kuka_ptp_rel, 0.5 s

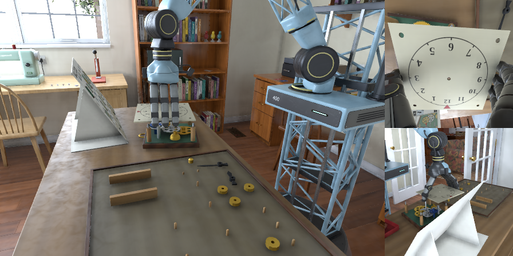R joints 35 30 32 112 -19 45 -64, 642 -85 126, 1 4 -100, 31 95 4, 152, tips 0 -106 167, 30 104 169, 0 104 169, -30 103 169. Torso joints 475. Base. Camera 912 663 396, -42 -83 -38, -89 45 2

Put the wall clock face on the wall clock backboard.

PTP_REL {A1 6.24, A2 -2.10, A3 -1.40, A4 5.10, A5 0.94, A6 -3.80, A7 -4.18}
